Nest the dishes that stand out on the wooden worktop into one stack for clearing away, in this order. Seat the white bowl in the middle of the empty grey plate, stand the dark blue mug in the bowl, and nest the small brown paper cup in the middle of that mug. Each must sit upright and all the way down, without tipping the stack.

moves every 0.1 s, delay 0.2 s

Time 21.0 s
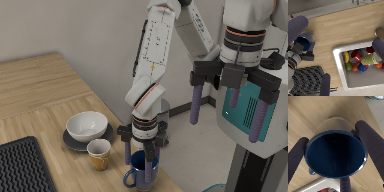C531 R501645387500600500575500566086e524535471 L542580357500600500553500415116e634541333

hold
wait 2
R500485502
R499470503
R495458507
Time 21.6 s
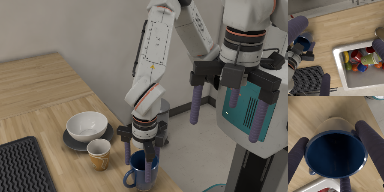C531 R501645387500600500575500566086e523535471 L542580357500600500553500415116e634541333

R489453513
R482455520
R476462526e502494521
R470475531e498497522
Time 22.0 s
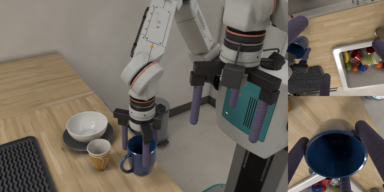C531 R498629389500600500575500566086e526532478 L542580357500600500553500415116e634541333

R466487535e492502522
R463495537e489504522
R463497538e489505521
R464498538e489506520
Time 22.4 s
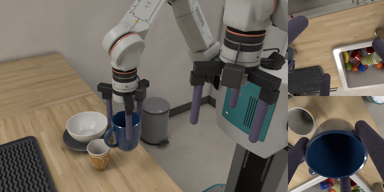C531 R486617402500600500575500566086e526530490 L542580357500600500553500415116e634541333

R464498537e490507519
R464498537e490507517
R465499537e489508515
R465502537e489509514
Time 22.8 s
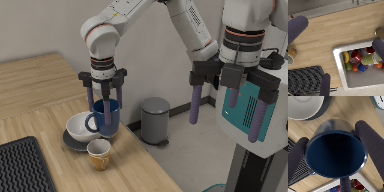C531 R469617419500600499575500566086e521533500 L541580357500600500553500415116e634541333

R466506535e488510512
R473509528e488509508
R481509520
R491505511
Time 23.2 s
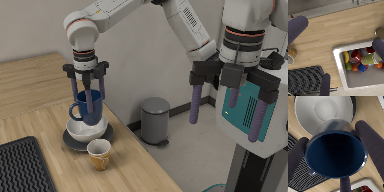C531 R453619435500600500575500566086e517536508 L541580357500600500553500415116e634541333

hold
R502498499
hold
R501498500
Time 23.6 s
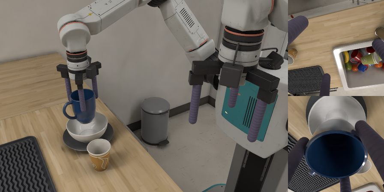C531 R448622440500600500575500566086e515538511 L541580357500600500553500415116e634541333

hold
R501505501
R502516500
R502525500
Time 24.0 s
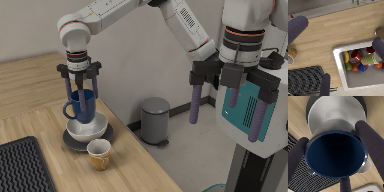C531 R448622440500600500575500566086e515538510 L541580357500600500553500415116e634541333

R501528500
R501526500
R502521500
R502516500
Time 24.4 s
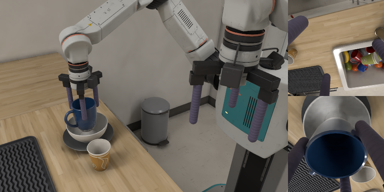C531 R448633440500600500575500566086e512541510 L541580357500600500553500415116e634541333

R501511500
R501505500
R501501500
hold
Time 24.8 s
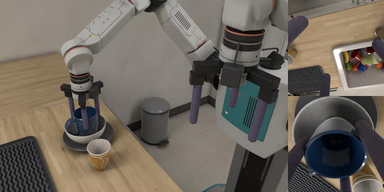C531 R448641440500600500575500566086e509543510 L541580357500600500553500415116e634541333

hold
hold
R501500500500500500531
hold
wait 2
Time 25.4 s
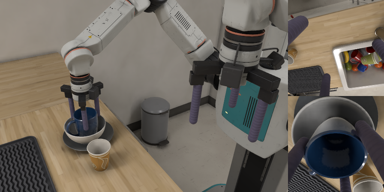C531 R448641440500600500575500566086e509543510 L541580357500600500553500415116e634541333

hold
hold
R501494501
R501486501
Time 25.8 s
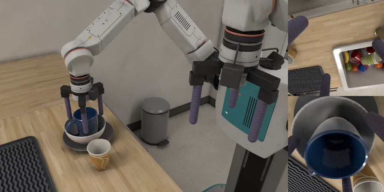C531 R448642440500600500575500566116e509543510 L541580357500600500553500415116e634541333

R501477500e507493496
R501469500
R502468500
R502475501
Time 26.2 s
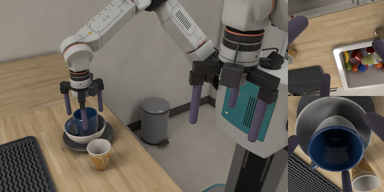C531 R448636440500600500575500566116e511542510 L541580357500600500553500415116e634541333

R501485501
R500494500
hold
hold
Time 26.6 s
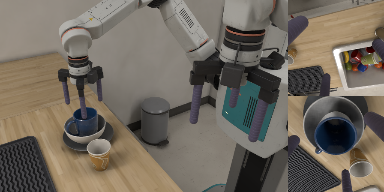C531 R448626440500600500575500566116e514539510 L542580357500600500553500415116e634541333

hold
hold
R507499491
R512499480500500500460
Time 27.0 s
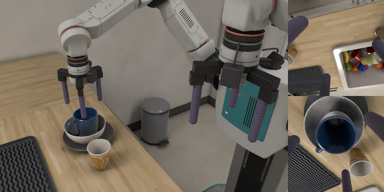C531 R448626440500600500575500566116e514539510 L541580357500600500553500415116e634541333

R516499470500500500460
R519499464500500500460
R521499461500500500460
R522501461500500500460e501499470
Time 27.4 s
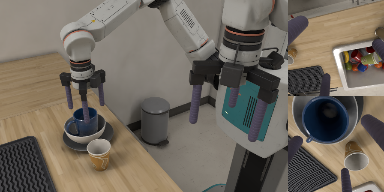C531 R453626430500600500575500566094e514538505 L541580357500600500553500415116e634541333

R521507463499500500460e500501470
R519511466499500500460
R515513474499500500460
R510512483499500500480
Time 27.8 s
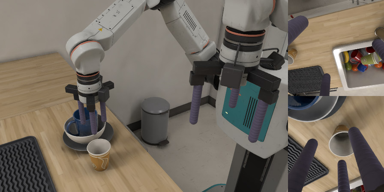C531 R462628412500600500575500566046e514537493 L542580357500600500553500415116e634541333

R505507493
hold
hold
R500510501
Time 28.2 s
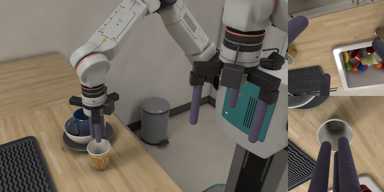C531 R465632405500600500575500566016e514539487 L541580357500600500553500415116e634541333

R500522501
R500527501500499500500
R500526501
R500521501
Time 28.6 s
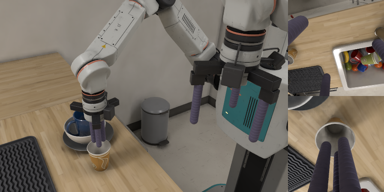C531 R465639406500600500575500566016e512540486 L542580357500600500553500415116e634541333

R501513501
R501506501
hold
hold
